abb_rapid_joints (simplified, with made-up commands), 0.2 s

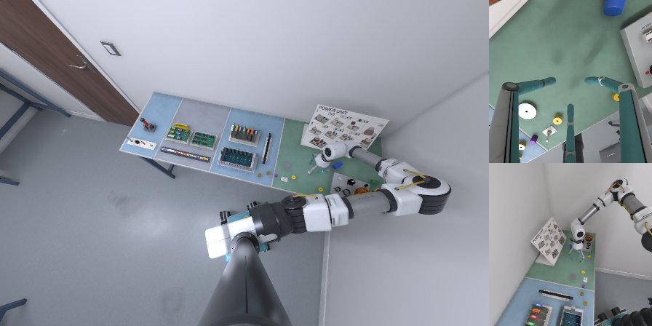R joints 31 112 -70 110 -82 50 7, 247 -548 903, 0 0 -100, -99 13 0, 69, tips 0 -41 199, 35 21 200, -36 21 199. Torso joints 428. Base. Camera 33 -28 1927, 35 -9 -93, -27 -96 -1
MoveAbsJ [31.2,112.2,-69.7,110.0,-82.3,49.8,6.6], v10, fine, tool0;
g_MoveTo 69.4;
Set_thumb [0.0,-41.3,199.4];
Set_index [35.3,20.6,199.8];
Set_middle [-35.6,20.7,199.4];
Set_torso [427.7];
Set_base [0.0,0.0,0.0];

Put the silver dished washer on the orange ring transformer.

MoveAbsJ [29.7,104.4,-61.6,113.0,-90.3,56.4,19.9], v300, fine, tool0;
g_MoveTo 69.9;
Set_thumb [0.0,-41.4,199.3];
Set_index [35.5,20.8,199.8];
Set_middle [-36.4,20.8,199.5];
